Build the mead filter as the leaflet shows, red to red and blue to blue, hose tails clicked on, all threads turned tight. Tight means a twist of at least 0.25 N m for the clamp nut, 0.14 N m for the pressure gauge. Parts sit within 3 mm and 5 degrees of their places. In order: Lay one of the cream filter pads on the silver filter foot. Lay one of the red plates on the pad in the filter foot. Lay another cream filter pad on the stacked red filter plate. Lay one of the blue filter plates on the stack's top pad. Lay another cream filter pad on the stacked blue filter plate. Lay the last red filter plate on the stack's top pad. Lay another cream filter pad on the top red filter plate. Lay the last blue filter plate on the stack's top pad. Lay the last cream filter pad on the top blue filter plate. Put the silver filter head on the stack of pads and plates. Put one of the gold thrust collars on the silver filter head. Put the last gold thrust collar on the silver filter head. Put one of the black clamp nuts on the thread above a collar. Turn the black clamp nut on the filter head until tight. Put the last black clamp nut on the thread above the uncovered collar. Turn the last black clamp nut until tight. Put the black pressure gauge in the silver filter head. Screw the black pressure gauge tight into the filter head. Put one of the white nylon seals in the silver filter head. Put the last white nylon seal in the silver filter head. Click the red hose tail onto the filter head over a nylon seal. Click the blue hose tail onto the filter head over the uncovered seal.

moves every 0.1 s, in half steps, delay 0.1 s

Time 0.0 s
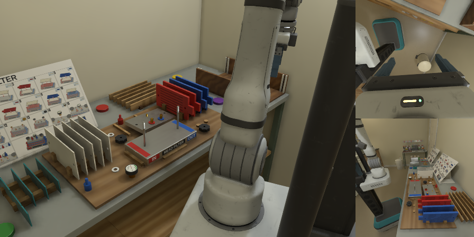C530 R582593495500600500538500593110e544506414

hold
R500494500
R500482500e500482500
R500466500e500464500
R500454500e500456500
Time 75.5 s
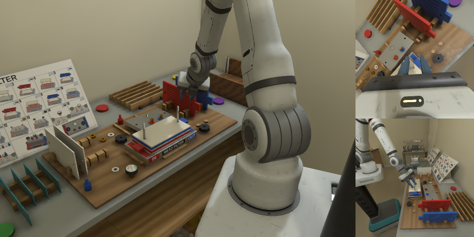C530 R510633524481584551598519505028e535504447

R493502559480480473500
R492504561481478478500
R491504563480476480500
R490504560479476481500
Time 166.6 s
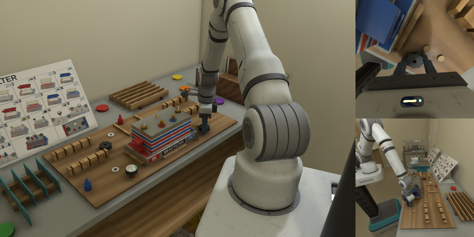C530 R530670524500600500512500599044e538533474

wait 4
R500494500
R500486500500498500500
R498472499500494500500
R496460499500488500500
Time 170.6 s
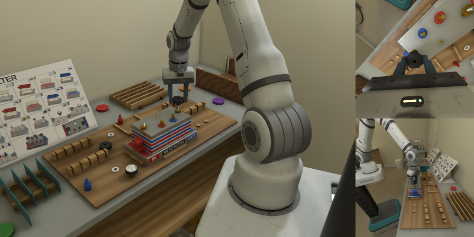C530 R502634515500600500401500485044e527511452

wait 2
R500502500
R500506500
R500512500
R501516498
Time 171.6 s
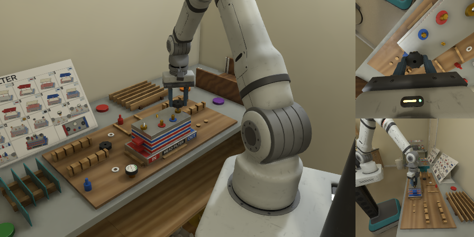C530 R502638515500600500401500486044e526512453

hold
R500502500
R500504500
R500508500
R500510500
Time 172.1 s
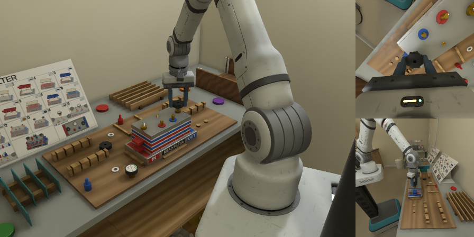C530 R502638515500600500401500486044e526512454

R500508500
R500504500500504500500
R500504500500528500500
R500504500500556500500
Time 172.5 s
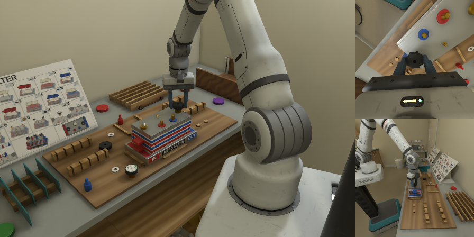C530 R502640515500600500401500489044e526513454

R500504500500582500500
R500504500500600500500
R500504500500608500500
R500502500500612500500
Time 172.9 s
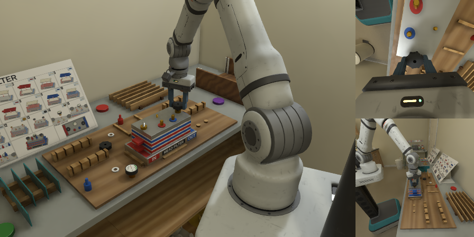C530 R502640515500600500413500550044e526513454

R500502500500612500500
R500502500500612500500
R500502500500610500500
R500502500500610500500
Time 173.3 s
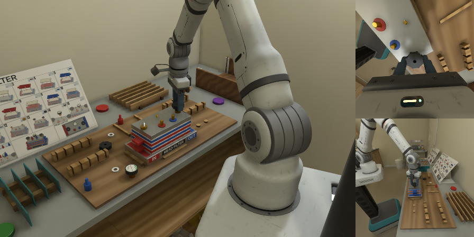C530 R502640515500600500478500598044e526513454

R500502500500612500500
R500502500500612500500
R500502500500610500500
R500502500500610500500
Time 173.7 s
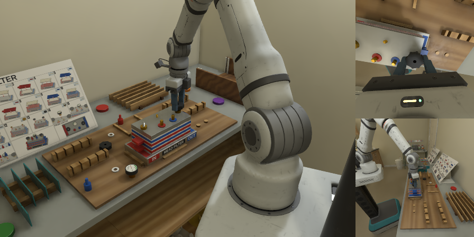C530 R502640515500600500556500583044e526513454

R500502500500612500500
R500502500500612500500
R500502500500610500500
R500502500500610500500
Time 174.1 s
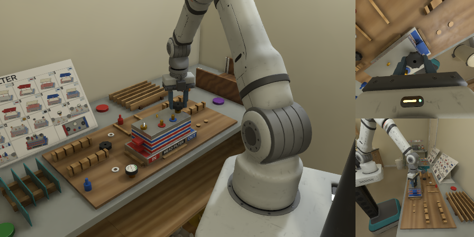C530 R502640515500600500599500515044e526513455

R500502500500610500500
R500502500500612500500
R500502500500612500500
R500502500500610500500
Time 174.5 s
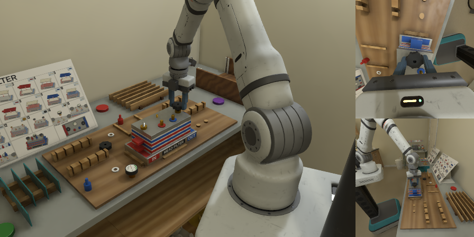C530 R502640515500600500578500438044e526513455

R500502500500610500500
R500502500500612500500
R500502500500612500500
R500502500500610500500
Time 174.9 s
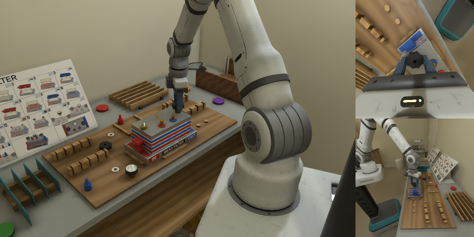C530 R502640515500600500508500400044e526513455

R500502500500610500500
R500502500500608500500
R500502500500594500500
R500502500500572500500
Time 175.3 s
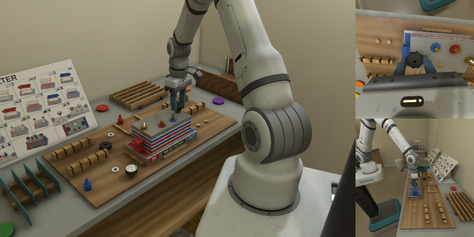C530 R502640515500600500434500425044e526513455

R500500500500540500500
R500500500500514500500
hold
hold
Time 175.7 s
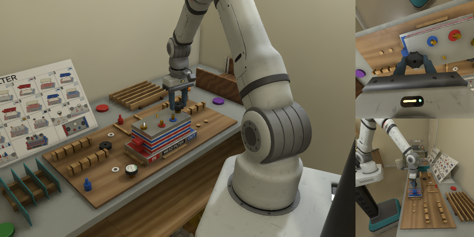C530 R502640515500600500418500443044e526513454

R500500500500498500511
R500500500500490500500
R500500500500468500500
R500500500500444500500
R500500500500418500500
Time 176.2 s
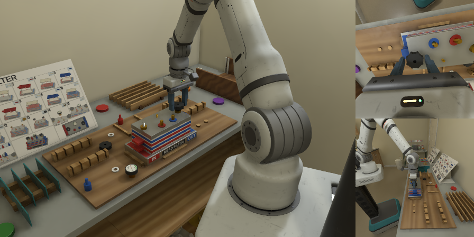C530 R502640515500600500428500431055e526513455

R500500500500398500500
R500500500500390500500
R500500500500390500500
R500500500500390500500
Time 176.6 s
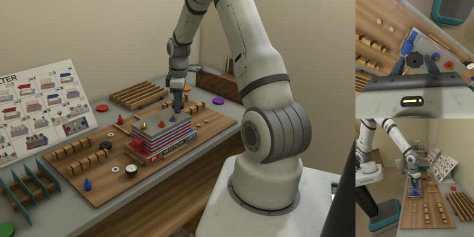C530 R502640515500600500495500400055e526513455

R501500498500390500500
R501498498500388500500
R500498500500388500500
R500500500500390500500
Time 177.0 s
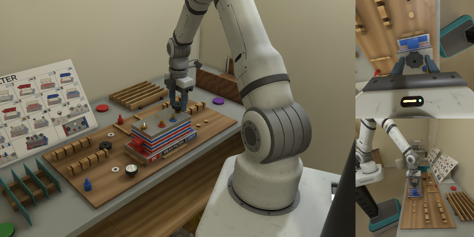C530 R502640515500600500570501429055e526513454

R500500500500390500500
R500500500500388500500
R500500500501388498500
R500500500501390498500
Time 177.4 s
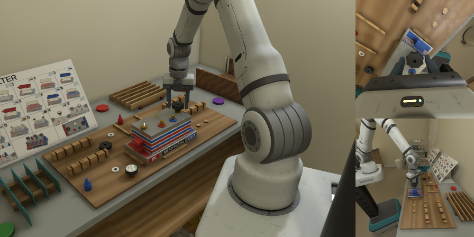C530 R502640515499600500600501504055e526513454

R500500500498390499500
R500500500498390499500
R500500500500388500500
R500498500500388500500
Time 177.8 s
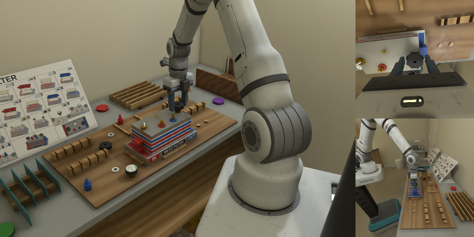C530 R502640515500600500565500576055e526513455

R500498500500390500500
R500500500500390500500
R500500500500388500500
R500500500500388500500
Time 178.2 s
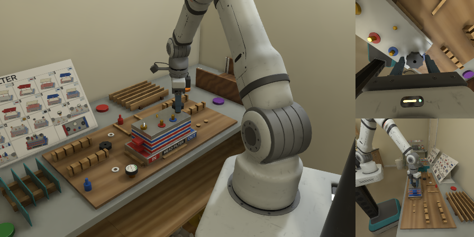C530 R502640515500600500488500599055e526513454

R500500500500390500500
R500500500500390500500
R500500500500392500500
R501500498500408500500
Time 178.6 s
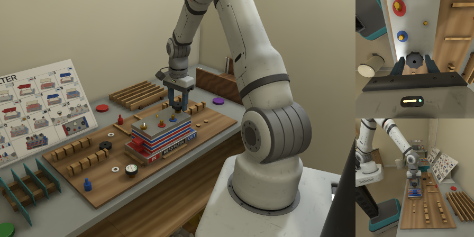C530 R502640515500600500419500558055e526513455

R500500500500430500478
R500498500500462500500
R500498500500494500500
R500500500500530500500
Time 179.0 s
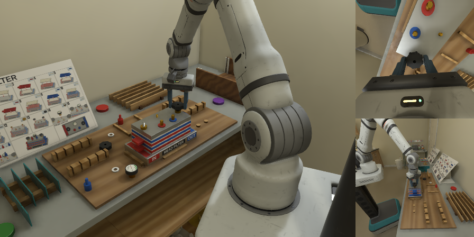C530 R502640515500600500402500520045e526513454

R500500500500558500500
R500500500502584501500
R500500500502602501500
R500500500500610500500
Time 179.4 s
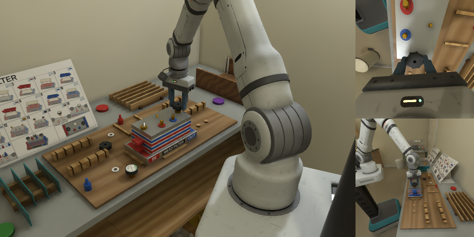C530 R502640515500600500423500564044e526513454

R500500500500612500500
R500500500502612501500
R500500500502610501500
R500500500502610501500
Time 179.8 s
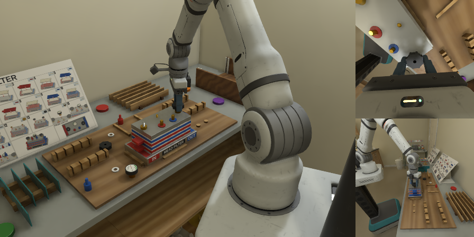C530 R502640515500600500495500600044e526513455

R500500500502612501500
R500500500500612500500
R501500498500612500500
R501500498500612500500
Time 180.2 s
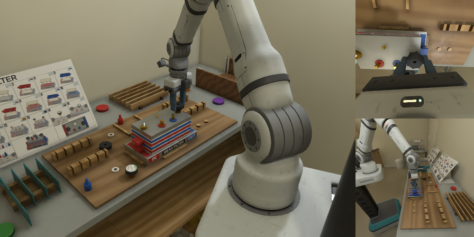C530 R502640515500600500570500571044e526513455

R501500498500610500500
R501500498500610500500
R501500498500612500500
R501500498500612500500
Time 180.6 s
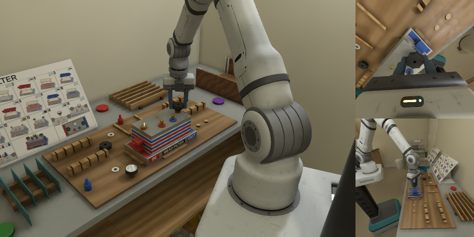C530 R502640515500600500600500496044e526513455

R499500497500612500500
R499500497500612500500
R499500497500610500500
R498500499500610500500
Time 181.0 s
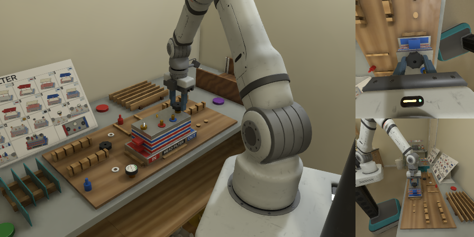C530 R502640515500600500564500424044e526513455

R498500499500612500500
R498500499500612500500
R498500499500612500500
R498500499500612500500
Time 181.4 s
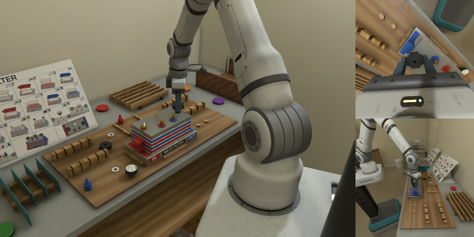C530 R502640515500600500487500401044e526513455

R498500499500608500500
R498500499500592500500
R498500499500572500500
R498500499500540500500
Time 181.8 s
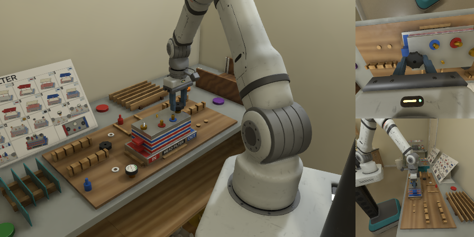C530 R502640515500600500424500435044e526513455

R498500499500514500500
hold
hold
R500500500500496500511
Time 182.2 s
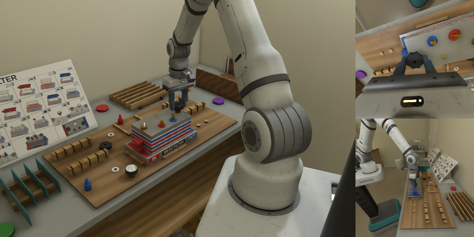C530 R502640515500600500417500445044e526513455

R500500500500488500500
R500500500500468500500
R500500500500442500500
R500498500500416500500
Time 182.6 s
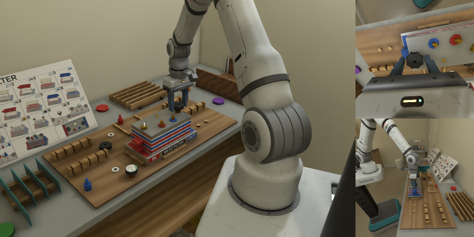C530 R502640515500600500427500431055e526513455

R500498500500398500500
R500500500500392500500
R500500500500390500500
R500500500500388500500
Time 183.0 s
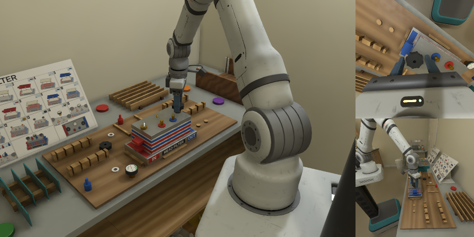C530 R502640515500600500493500400055e526513455

R500500500500388500500
R500500500500390500500
R500500500498390499500
R500500500498390499500
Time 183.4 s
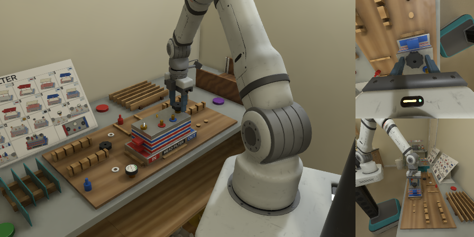C530 R502640515500600500569501428055e526513455

R500500500500388500500
R500498500500388500500
R500498500500390500500
R500500500500390500500
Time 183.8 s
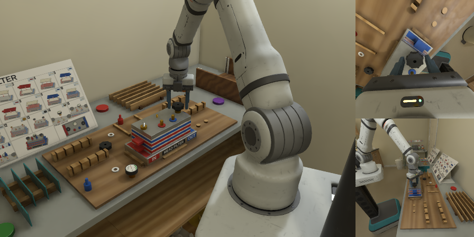C530 R502640515500600500600500503055e526513455

R500500500500390500500
R500500500500388500500
R500500500500388500500
R500500500500390500500
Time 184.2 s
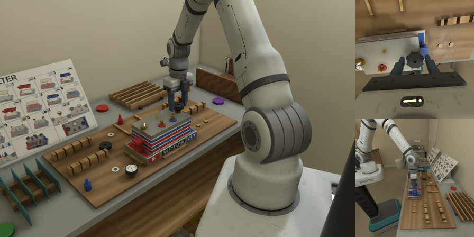C530 R502640515500600500566500576055e526513455

R500500500500390500500
R500498500501388498500
R500498500501388498500
R501500498500390500500
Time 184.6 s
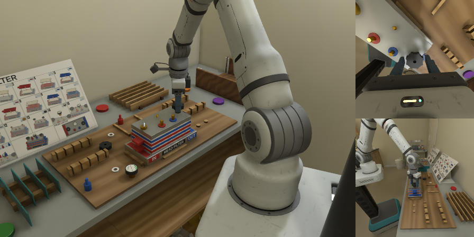C530 R502640515500600500489500599055e525513455

R503500499500390500500
R502500501500390500500
R500500500500392500500
R500500500500408500500
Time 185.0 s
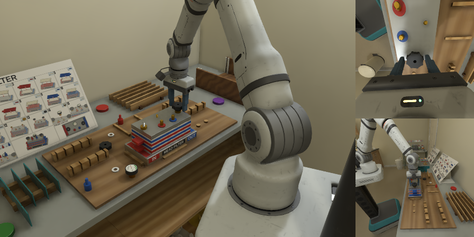C530 R502640515500600501420500559055e526513454

R500500500500428500478
R500498500500462500500
R500500500500496500500
R500500500500530500500
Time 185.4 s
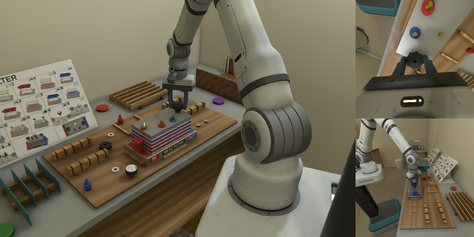C530 R502640515500600500402500521045e526513455

R500500500500558500500
R500500500500584500500
R500500500500602500500
R500500500500608500500
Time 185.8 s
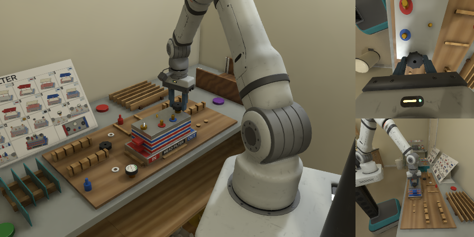C530 R502640515500600500424500565044e526513455

R500500500500610500500
R500500500500610500500
R500500500500610500500
R500500500500612500500
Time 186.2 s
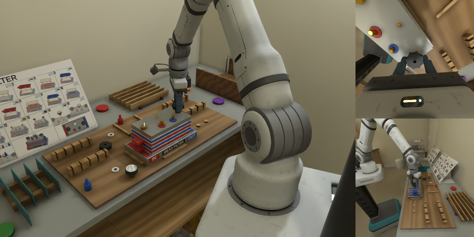C530 R502640515500600500495500600044e525514455

R500500500500612500500
R500500500502610501500
R500500500502610501500
R501500498500612500500
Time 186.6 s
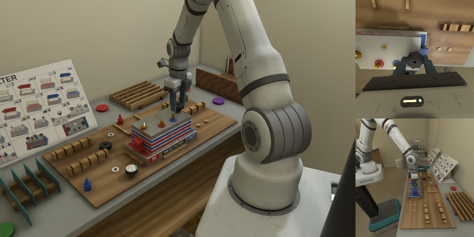C530 R502640515500600500570500571044e526514455

R501500498500612500500
R501500498500610500500
R501500498500610500500
R501500498500612500500
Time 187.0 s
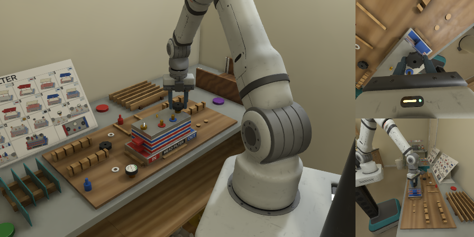C530 R502640515500600500600500497044e526514455

R501500498500612500500
R498500499500610500500
R498500499500610500500
R498500499500610500500
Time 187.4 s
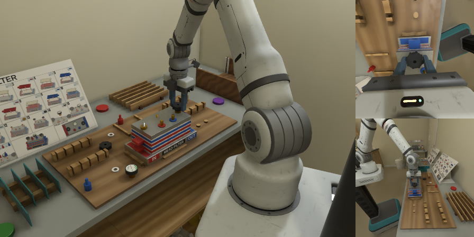C530 R502640515500600500565500424044e526514455

R498500499500612500500
R498500499500612500500
R498500499500610500500
R498500499500610500500
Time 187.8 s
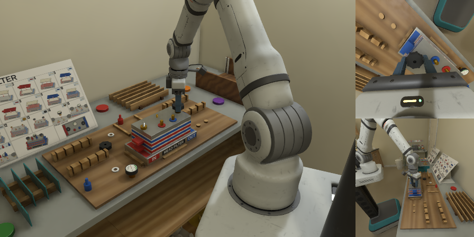C530 R502640515500600500488500401044e526514455

R498500499500608500500
R498500499500592500500
R498500499500572500500
R500500500500542500500
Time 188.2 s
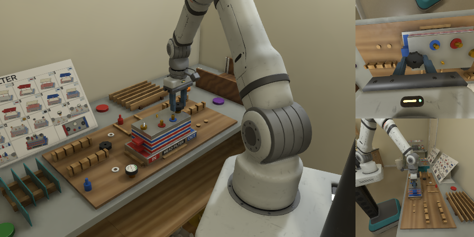C530 R502641515500600500425500434044e526514455

hold
hold
hold
R500500500500496500510
R500500500500490500500
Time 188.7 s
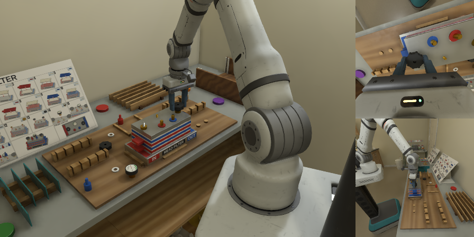C530 R502641515500600500418500443044e526514455

R500500500500468500500
R500498500500442500500
R500498500500418500500
R500500500500400500500
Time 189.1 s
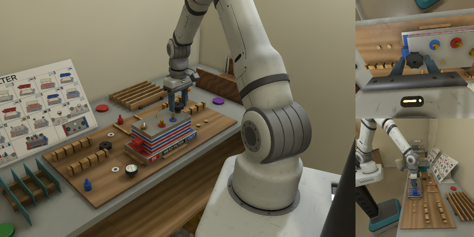C530 R502641515500600500433500425054e526514455

R500500500500390500500
R500500500500388500500
R500500500500390500500
R500500500500390500500
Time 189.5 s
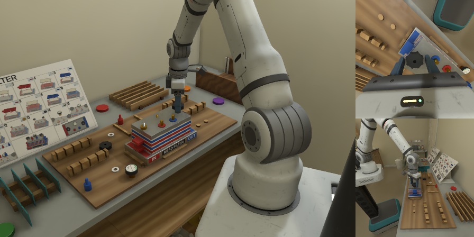C530 R502640515500600500506500400054e526514455

R500500500500388500500
R500498500500388500500
R500498500500390500500
R500500500498390499500
